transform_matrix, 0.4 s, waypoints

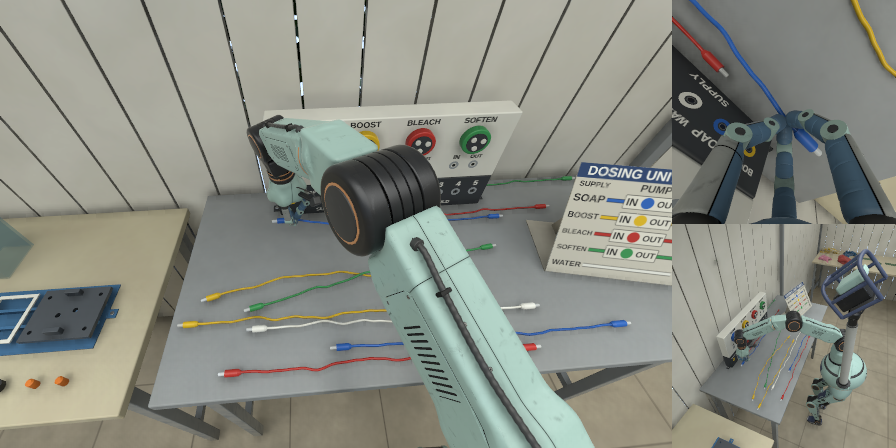R 602 256 88, 8 -8 -99, -32 94 -10, 0, tips 0 -6 147, 11 4 147, -5 3 148. Base. Head -6 49. Camera 50 202 676, 66 -7 -75, -10 -99 0
matrix: -0.945 -0.319 0.080 0.602 -0.325 0.942 -0.080 0.256 -0.050 -0.102 -0.994 0.088; gripper: 0.000; thumb: 0.000 -0.006 0.147; index: 0.011 0.004 0.147; middle: -0.005 0.003 0.148
base: 0.000 0.000 0.000
head: -0.102 0.851

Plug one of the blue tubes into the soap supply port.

matrix: -0.994 0.108 0.032 0.552 0.106 0.993 -0.058 0.246 -0.038 -0.054 -0.998 0.118; gripper: 0.006; thumb: 0.000 0.008 0.139; index: -0.008 -0.005 0.136; middle: 0.013 -0.008 0.135
